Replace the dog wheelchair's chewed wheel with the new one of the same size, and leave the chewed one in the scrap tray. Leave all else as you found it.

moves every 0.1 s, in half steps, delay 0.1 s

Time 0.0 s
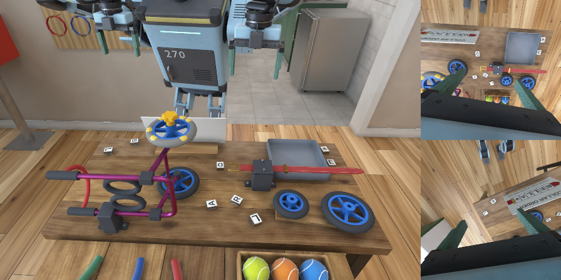C536 R423569465499600500598501479110e359526505 L530567418500600499598500479110e579516478

hold
R501492502e498526484 L500492500e496486505
R501476502498500501500e500556463 L501474502498500501500e492464513
R498464501e507564455 L498458501e489446516
R497464500e515554464 L498462501e488446511
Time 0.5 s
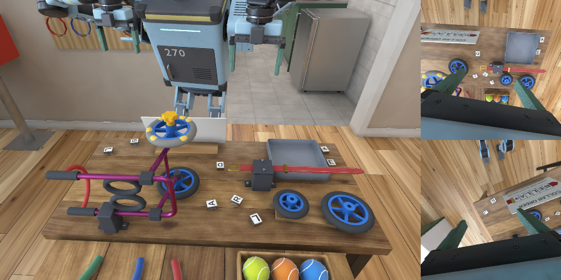C536 R423565466499600500598501479110e359532501 L530563418500600498598500479110e578513479

R499480498502500499500e516540475 L502482499502500499500e488462504
R500500497e508530487 L500502497
L500508497
hold
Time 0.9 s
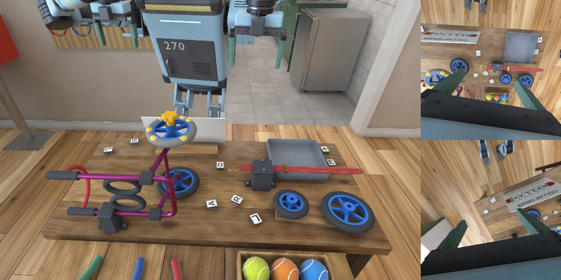C536 R423562465500600500598500479110e361541496 L530560418500600499598500479110e576505480

hold
hold
B501501501
B508504505
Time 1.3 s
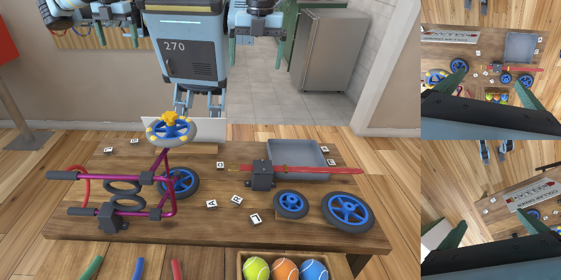C536 R423562465499600500598501479110e361541495 L530560418500600499598500479110e576505480

B520510513
B532517521
R503504488 B542523528
B549528532
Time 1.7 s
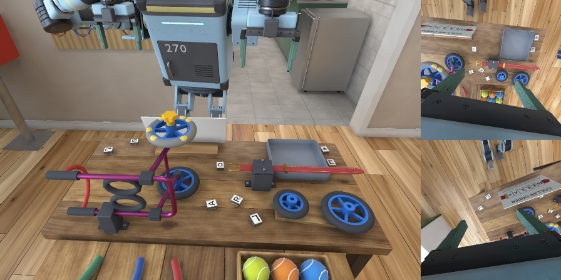C536 R430562453500600500599500483110e366541483 L539560410500600499599499483110e581505476

B554530535
B554530536
R500500500 B552529535
B547526531
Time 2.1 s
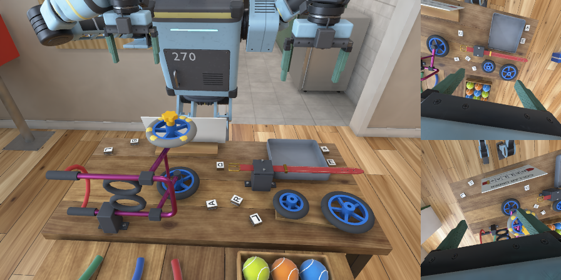C536 R448562427499600500600501493110e382541448 L560560394500600499600500492110e597505463

B539522526
B528516519
B516509511
hold
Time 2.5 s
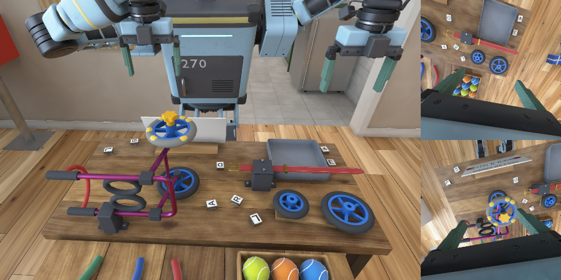C536 R466562404499600501600501501110e397541422 L581561381500600499600500501110e610505454

hold
hold
hold
hold
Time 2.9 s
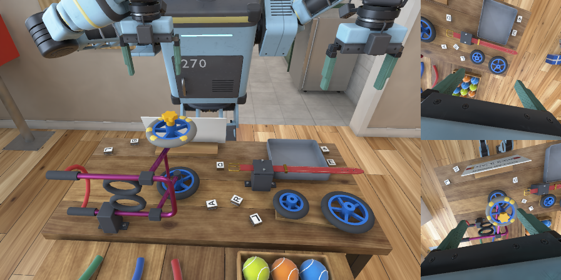C536 R465562405499600500600501501110e398541421 L580560383500600499600500501110e611505453

hold
hold
hold
R504504495500520500496e495480506
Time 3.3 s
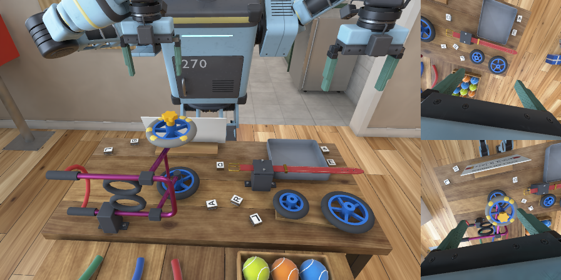C536 R465562405499600500600501501110e399541421 L580560382500600499600500501110e611505453

R507506490500544500492e489456516
R509506488500570500500e486430525
R507506490500588500496e489414536 Le500500500
R506508488502596499500e495438526
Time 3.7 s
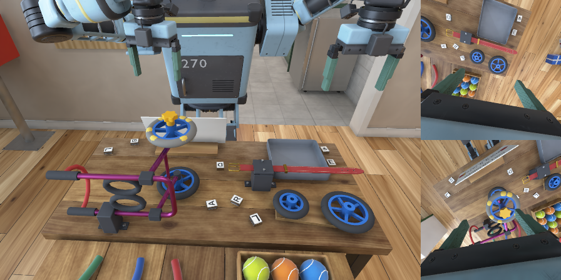C536 R467563403499600500593501463098e397533423 L580560382500600499600500501110e611505453

R506508488500598497497e501466514
R508508487499598498500
R507508490500598500496
R507508490502598499500
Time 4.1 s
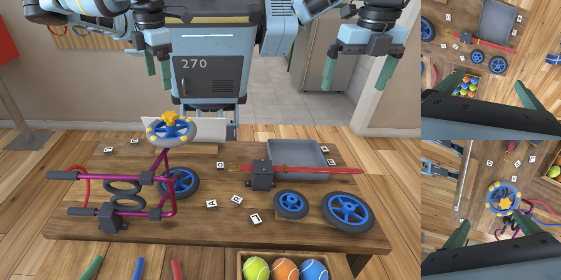C536 R468565400500600500545500411091e397523427 L580560382500600499600500501110e611505453

R507506490500600500496e509480506
R508508487500600500500e510476507
R508506487500598500496
R507508490500598500500
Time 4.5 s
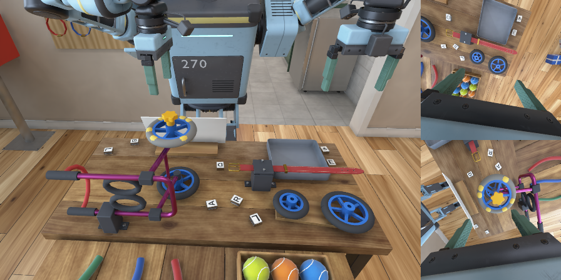C536 R470567398500600500474500403083e399519428 L580560382500600499600500501110e611505453

R507508490499598498496
R506508488500598500500e512480506
R506508488502600499497e513476508
R509508488502600499500
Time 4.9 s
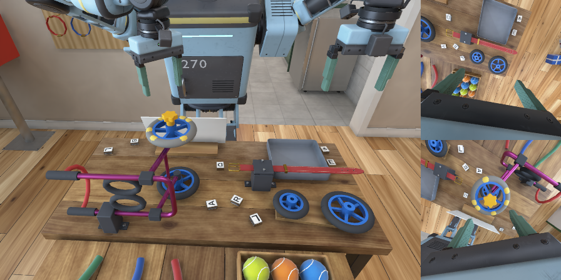C536 R471569395500600500416500445076e401516429 L580560382500600499600500501110e611505453

R507508490500598500497
R506512491500598500500
R506512491500598500500
R504512492500598500500e518478507
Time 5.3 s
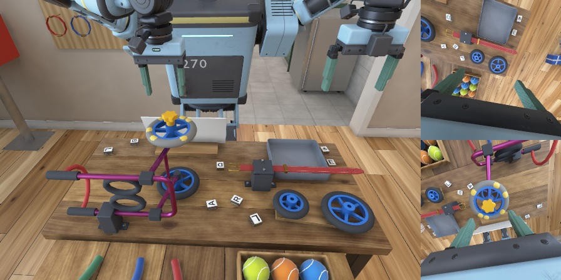C536 R472570393500600500400500506073e404512430 L580560382500600499600500501110e611505453

R504512492500600500496e517476510
R505514494502600499500e517478510
R504516495502598499500e512486506
R502514496500598500500e505502496
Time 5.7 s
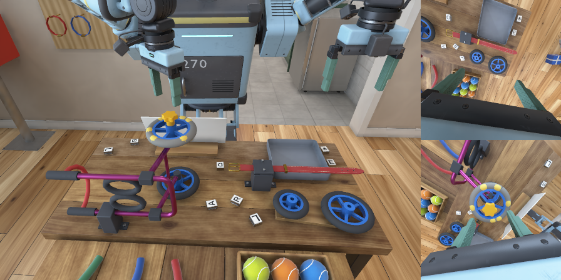C536 R473574392500600500437500578069e408507431 L580560382500600499600500501110e611505453

R500514497500596500500e501506494
R499516498502578499500
R500514500502556499500
R501510502500530500500
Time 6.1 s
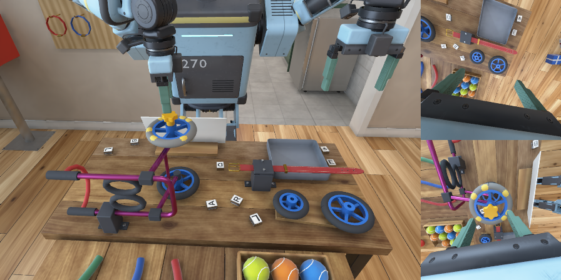C536 R474577391500600500495500600069e409507431 L580560382500600499600500501110e611505453

hold
R500500500500502500500
hold
hold
R500514500500500500489
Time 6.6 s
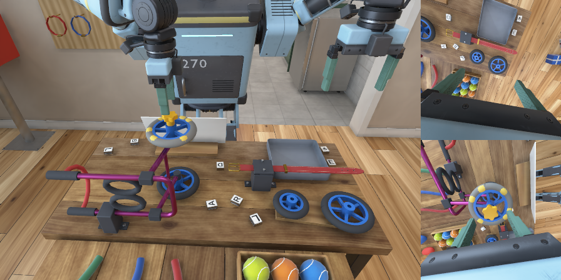C536 R474578391500600500504500600069e410507431 L580560382500600499600500501110e611505453

R500530497500500500484
R499540498500502500500
R499544498
R500538500
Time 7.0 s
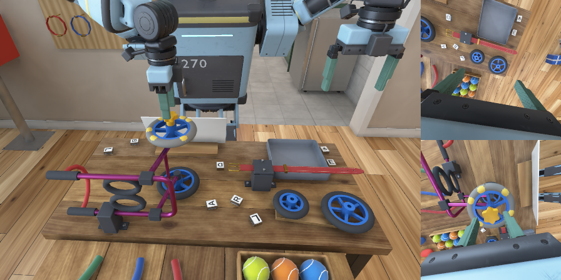C536 R474583391500600500504500600053e410508430 L580560382500600499600500501110e611505453

R500530500
R501516502
hold
hold
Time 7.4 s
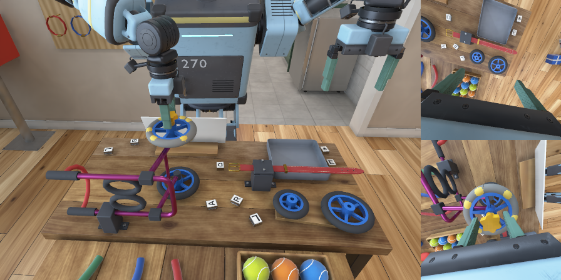C536 R474589391500600500505500600053e410511428 L580560382500600499600500501110e611505453

R500498500500500500460
R500500500500500500460
R500500500500500500460
R500500500500500500462
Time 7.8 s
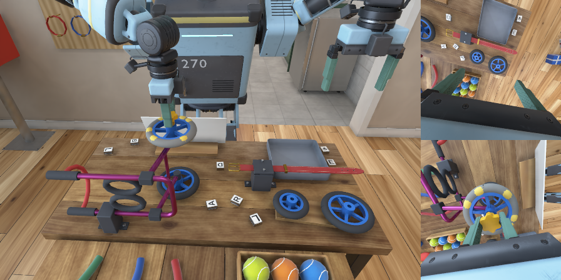C536 R474589391500600500505500600037e410511428 L580560382500600499600500501110e611505453

R500500500
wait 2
R500500500500456500500
R500500500500410500500
R500500500498390501500
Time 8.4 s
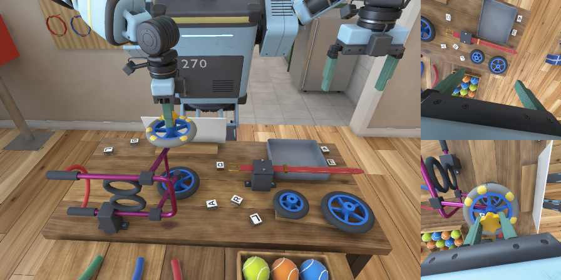C536 R474589391500600500484500599036e409512428 L580560382500600499600500501110e611505453

R500500500498390501500
R500500500498390501500e490520493
R500500500497390500500
R499500498497390500500
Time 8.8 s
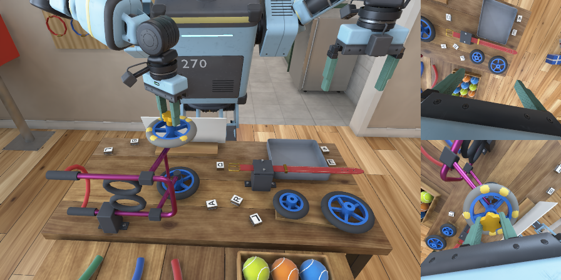C536 R474589391500600501417500556036e407518425 L580560382500600499600500501110e611505453

R499500498497390500500
R499500498497392500500
R499500498497392500500e494518495
R499500498496390498500
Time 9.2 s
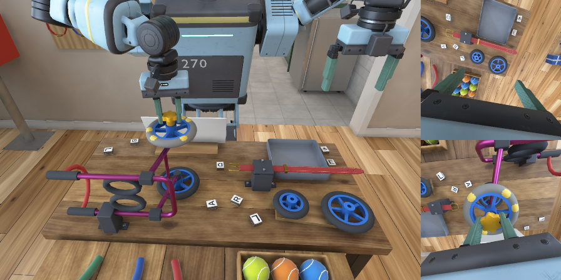C536 R474589391499600501402500479036e405523423 L580560382500600499600500501110e611505453

R499500498496390498500
R499500498497390500500e492518496
R499500498499390498500
R499500498499390498500
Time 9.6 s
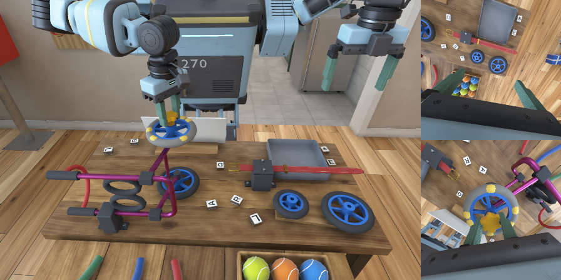C536 R474589391500600500448500415036e404527422 L580560382500600499600500501110e611505453

R499500498497390500500e493514498
R499500498499390498500
R499500498499392498500
R499500498497392500500e496512498
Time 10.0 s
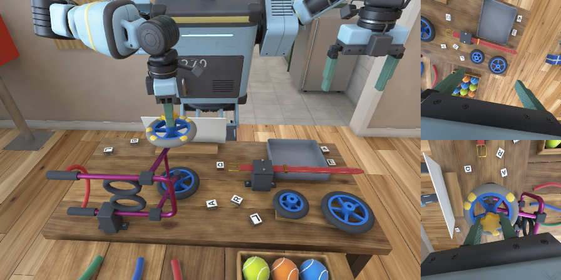C536 R474589391499600501525501403036e403531421 L581560382500600499600500501110e611505453

R499500498497390500500
R499500498499390498500
R499500498499390498500
R499500498499390498500e493510500
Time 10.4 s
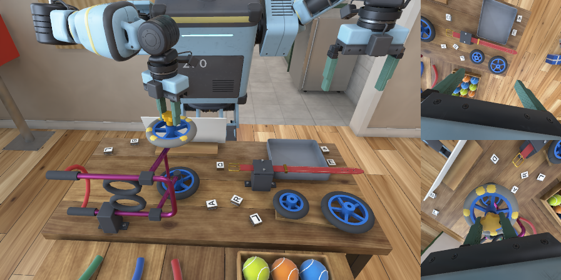C536 R474589391499600501587501451036e403534420 L580560382500600499600500501110e611505453

R499500498499390498500
R499500498499392498500
R499500498499392498500
R499500498499390498500e493512500
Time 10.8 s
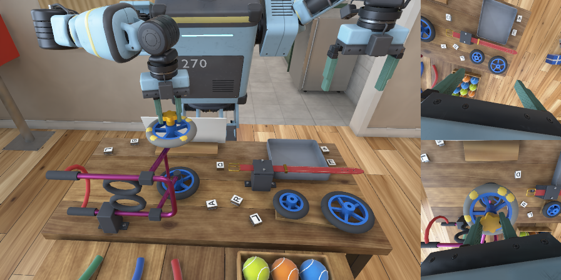C536 R474589391499600501596501529036e403537419 L580560382500600499600500501110e611505453

R499500498499398498500
R499500498499436498500
R499500498499476498500
hold
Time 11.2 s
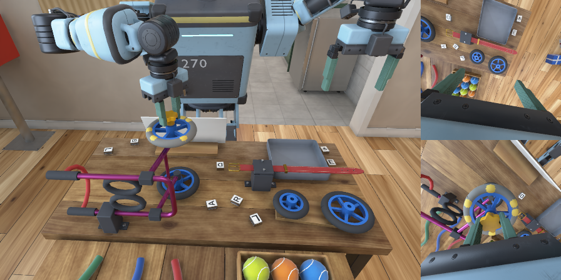C536 R474589391499600500564500577036e403539419 L580560382500600499600500501110e611505453

hold
R499500498499500498513
hold
hold
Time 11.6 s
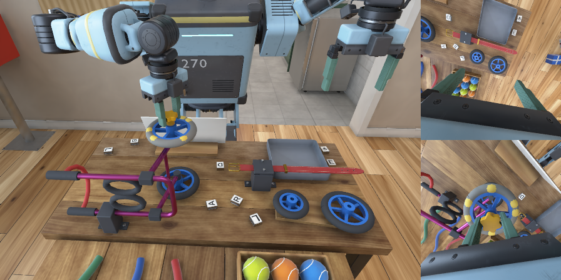C536 R474589391499600500563500578047e403540419 L580560382500600499600500501110e611505453

hold
R501500502500508500500
R500500500500546500500
R500500500502586499500e500488503
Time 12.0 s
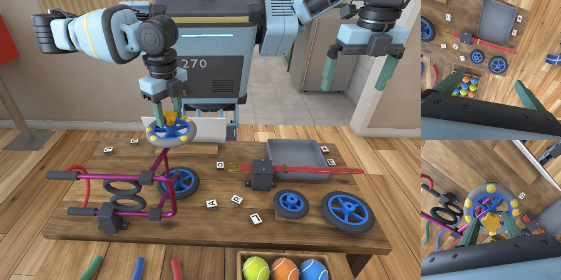C536 R474589391500600500567500574049e402540419 L580560382500600499600500501110e611505453

R500500500502604499500
R500500500500608500500
R500500500500610500500e502482503
R501500502502610499500
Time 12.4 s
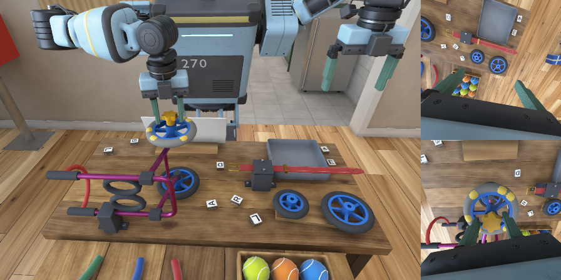C536 R474589391500600500600500507049e402537420 L580560382500600499600500501110e611505453

R501498502502610499500
R500498500500608500500
R500500500500608500500e502484503
R500502500502610499500
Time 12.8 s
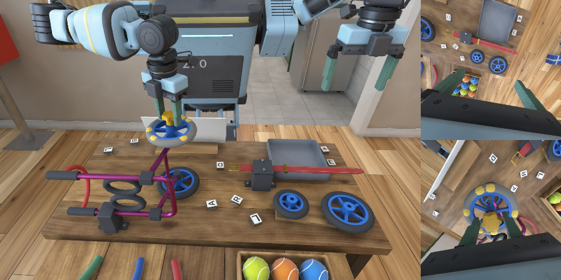C536 R474589391500600500574500433049e402534420 L580560382500600499600500501110e611505453

R500500500502610499500
R500498500500610500500e501482504
R500500500500608500500
R502500499500608500500e503476508
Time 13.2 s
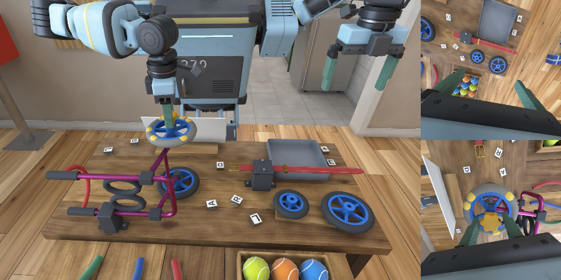C536 R474589391500600500502500400049e403531421 L580560382500600499600500501110e611505453

R502502499502608499500
R500498500502610499500
R501500502500610500500
R501500502500610500500e508476507
